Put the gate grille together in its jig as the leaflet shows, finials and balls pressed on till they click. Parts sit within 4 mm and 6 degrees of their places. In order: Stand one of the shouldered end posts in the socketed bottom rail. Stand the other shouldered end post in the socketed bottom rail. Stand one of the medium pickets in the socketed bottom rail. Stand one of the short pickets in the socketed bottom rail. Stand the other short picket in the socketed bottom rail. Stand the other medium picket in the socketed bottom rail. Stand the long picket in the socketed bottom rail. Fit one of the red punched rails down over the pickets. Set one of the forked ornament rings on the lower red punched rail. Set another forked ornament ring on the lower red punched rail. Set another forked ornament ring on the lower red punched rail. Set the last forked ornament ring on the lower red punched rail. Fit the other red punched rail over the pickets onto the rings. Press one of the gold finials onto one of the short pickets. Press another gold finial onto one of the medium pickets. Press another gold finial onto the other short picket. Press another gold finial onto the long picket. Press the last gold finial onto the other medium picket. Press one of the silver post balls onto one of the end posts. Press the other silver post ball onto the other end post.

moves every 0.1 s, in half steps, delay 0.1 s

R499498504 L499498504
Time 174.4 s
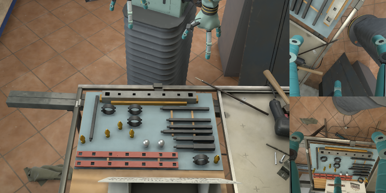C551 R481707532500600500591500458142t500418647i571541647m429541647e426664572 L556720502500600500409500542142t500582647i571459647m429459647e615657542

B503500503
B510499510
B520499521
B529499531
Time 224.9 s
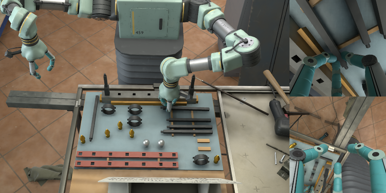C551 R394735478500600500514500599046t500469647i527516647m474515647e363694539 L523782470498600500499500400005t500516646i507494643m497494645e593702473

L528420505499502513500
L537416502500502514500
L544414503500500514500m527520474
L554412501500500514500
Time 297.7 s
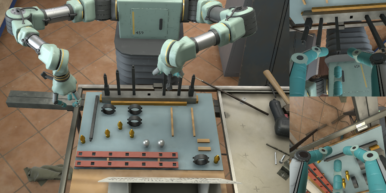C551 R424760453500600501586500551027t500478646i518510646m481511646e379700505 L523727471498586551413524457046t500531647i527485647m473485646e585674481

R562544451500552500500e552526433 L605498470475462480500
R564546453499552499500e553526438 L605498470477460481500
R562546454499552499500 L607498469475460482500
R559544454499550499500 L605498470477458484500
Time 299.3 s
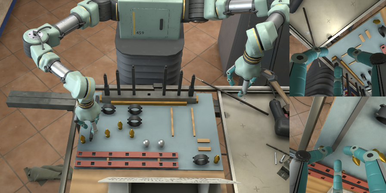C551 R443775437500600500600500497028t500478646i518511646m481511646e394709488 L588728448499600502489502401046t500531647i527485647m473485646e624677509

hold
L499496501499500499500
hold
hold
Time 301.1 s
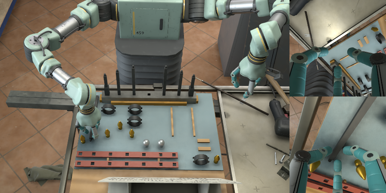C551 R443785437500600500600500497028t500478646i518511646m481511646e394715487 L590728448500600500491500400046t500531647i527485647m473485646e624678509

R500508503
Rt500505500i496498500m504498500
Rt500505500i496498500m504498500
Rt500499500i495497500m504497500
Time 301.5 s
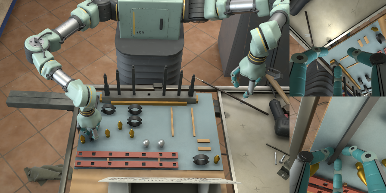C551 R443786437500600500600500497019t500483647i515509647m485509647e394716487 L590728448500600500491500400046t500531647i527485647m473485646e624678509

Rt500499500i500499500m505497500
Rt500499499i501500499m505496499
Rm505496499
Rm505496499
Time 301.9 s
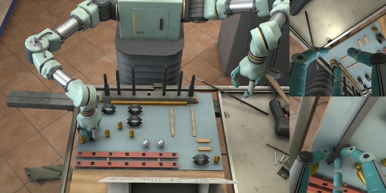C551 R443786437500600499600500497017t500481647i514508647m489507647e394716487 L590728448500600500491500400046t500531647i527485647m473485646e624678509

hold
Rm505496500
Rm506496499
R496496507500500500500
R496486510499500501500t500507497i493496497m509494494
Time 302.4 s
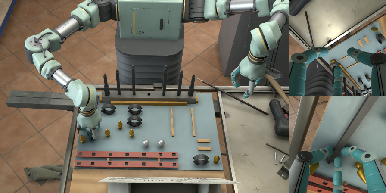C551 R444786436500600499600500497016t500481647i515509646m491506648e394716487 L590728448500600500491500400046t500531647i527485647m473485646e624678509

R498466514494500500500t500517492i481489489m521487484
R500444514492500500500t500526485i471484479m528482474
R501428517487500499500t500528483i475485479m526481474
R499422521486500500500i475485479m525481475
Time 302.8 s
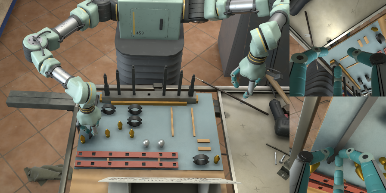C551 R443781438500600496600500497006t500483646i508505643m497505645e391712489 L589728448500600500491500400046t500531647i527485647m473485646e624678509

R499420527486500500500m525480476
R500418533486500500500
R500416538486500500500
R500416544486500500500t500526484m527481474
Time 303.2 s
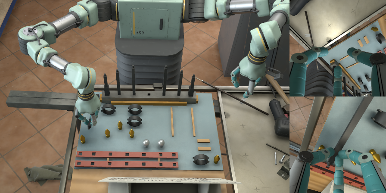C551 R443769442500599488600500497005t500484646i507506643m497505645e387706494 L590728448500600500491500400046t500531647i527485647m473485646e624678509

R500416552483500501500
R500418561483500501500
R502420571483500501500
R501422581483500501500
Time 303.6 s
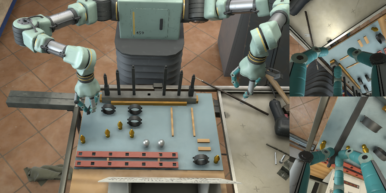C551 R443756450500598478600500497005t500484646i507506643m497505645e383700500 L590728448500600500491500400046t500531647i527485647m473485646e624678509

R501426589480500501500
R500432596480500501500e472462550
R500432596477500501500
R501430589477498501500
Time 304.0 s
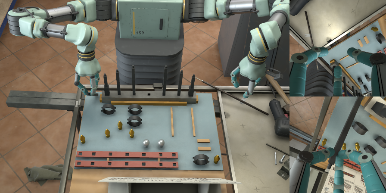C551 R444745463499595467600500497005t500484646i507506643m498505645e378694508 L590728448500600500491500400046t500531647i527485647m473485646e624678509

R502420574479500502500
R503404549483500501500
R501398528
R500402514
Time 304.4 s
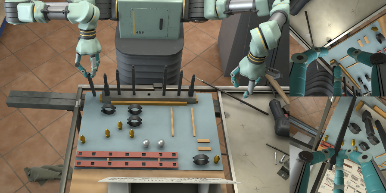C551 R444732474499590456600500497005t500484646i507505643m498506645e377687514 L589728448500600500491500400046t500531647i527485647m473485646e624678509

R500424506
R502452504
hold
hold
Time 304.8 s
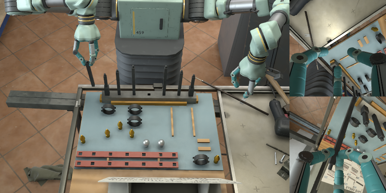C551 R444721474499590456600500497005t500484646i507505643m498506645e378682516 L590728448500600500491500400046t500531647i527485647m473485646e624678509

hold
hold
R507496490500492500500
R518496475501482499500
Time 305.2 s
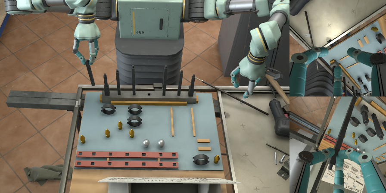C551 R444720474499590456600500497005t500484646i507505643m498506645e378682516 L589728448500600500491500400046t500531647i527485647m473485646e624678509

R531496458504470496500
R542496446505462494500
R548496438505456494500
R552496436504452493500
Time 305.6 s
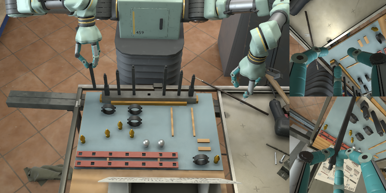C551 R449720468508591458599497513005t500484646i507505643m498506645e380684511 L589728448500600500491500400046t500531647i527485647m473485646e624678509

R558494442504452493500
R564494453503452491500e530510457
R570494470501452490500
R576494484500452489500
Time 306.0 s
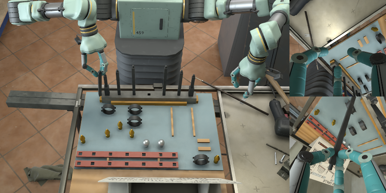C551 R459720458522591465592493539005t500484645i507505643m498506645e385686504 L589728448500600500491500400046t500531647i527485647m473485646e624678509

R582494495498452490500
R585494497497452489500
R585494500497452489500
R584496502495452487500
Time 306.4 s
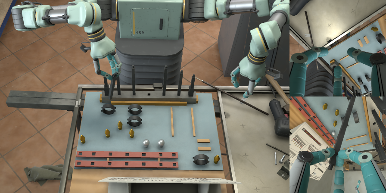C551 R473720457535589472578489562005t500484645i507505643m498506645e390688497 L590728448500600500491500400046t500531647i527485647m473485646e624678509

R578494513494452486500
R569496526492454485500
R558494546491454483500
R549496562488454483500
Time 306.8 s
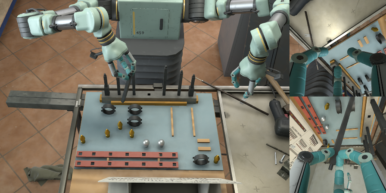C551 R486719458548585480558486580005t500484645i507505643m498506645e394692492 L590728448500600500491500400046t500531647i527485647m473485646e624678509

R540496574487456482500
R536496578487456482500
R536498581487458479500
R535498580485458481500
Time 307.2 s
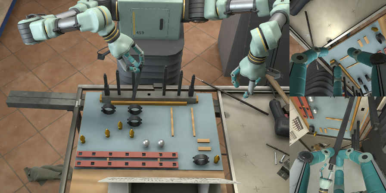C551 R493719470560579488535488593005t500484645i507505643m498506645e393697491 L590728448500600500491500400046t500531647i527485647m473485646e624678509

R535500577485460481500
R530504570487464482500
R524514556491470486500
R517522541493480490500
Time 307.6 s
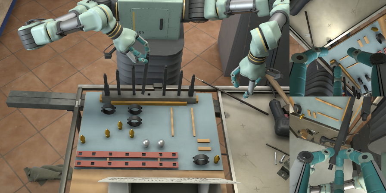C551 R499720481570572496513493599005t500484645i507505643m498506645e393703489 L590728448500600500491500400046t500531647i527485647m473485646e624678509

R508528524497488494500
R502526513
R499518504
hold
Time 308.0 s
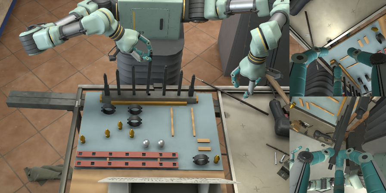C551 R501724485572569499506494600005t500484645i507505643m498506645e393707489 L590728448500600500491500400046t500531647i527485647m473485646e624678509

hold
hold
hold
R497498503500498497500
R496498502500496494500
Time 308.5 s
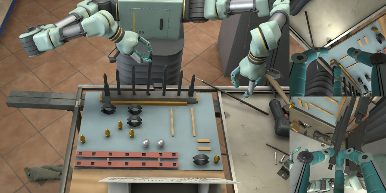C551 R501725485572569500506494600005t500484645i507505643m498506645e393708489 L590728448500600500491500400046t500531647i527485647m473485646e624678509

R494498500503494491500
R493498499503494491500
R494498500
hold
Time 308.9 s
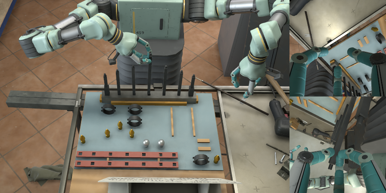C551 R500725485575566503502493600005t500484645i507505643m498506645e391711490 L590728448500600500491500400046t500531647i527485647m473485646e624678509

hold
hold
R502498504
R503500506
R504504507
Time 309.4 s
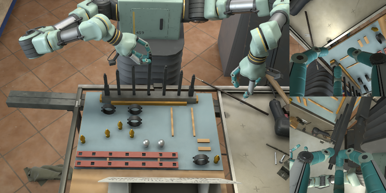C551 R501725485575566503502493600005t500484645i507505643m498506645e391711490 L590728448500600500491500400046t500531647i527485647m473485646e624678509

R504506507
R503508506
R500508506
R499510504
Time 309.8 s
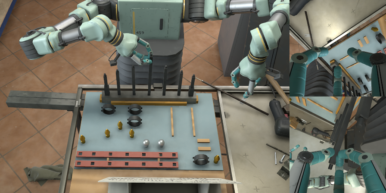C551 R502727485575566503502493600005t500484645i507505643m498506645e392712489 L590728448500600500491500400046t500531647i527485647m473485646e624678509

R497508503
R497506503i476485480
Rt500525485
hold
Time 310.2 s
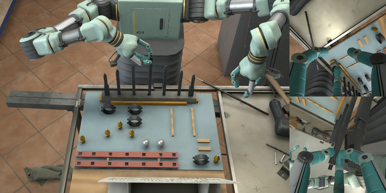C551 R501727485576565503502493600005t500484645i507506643m497506645e391713489 L590728448500600500491500400046t500531647i527485647m473485646e624678509

hold
R500502503
R500498503
R500494503
R499490504
R499486504
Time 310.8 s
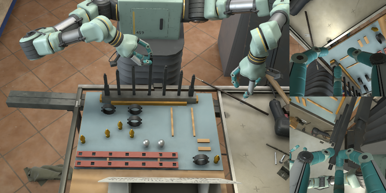C551 R502727485575566503502493600005t500484645i507505643m498506645e392712489 L590728448500600500491500400046t500531647i527485647m473485646e624678509

R499484504
hold
hold
hold
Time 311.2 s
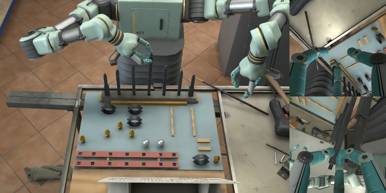C551 R502726486575566503502493600005t500484645i507505643m498506645e392711489 L590728448500600500491500400046t500531647i527485647m473485646e624678509

hold
R499498501500498500500
R500500503
R500502503e500500500
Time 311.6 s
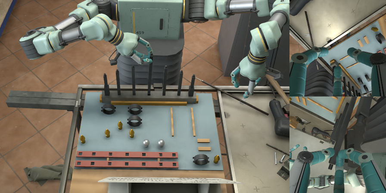C551 R502726485575566503502493600005t500484645i507505643m498506645e392712489 L590728448500600500491500400046t500531647i527485647m473485646e624678509

R500504506e500502500
R499506504e499502501
R499508504e497510500
R497510503e496510502
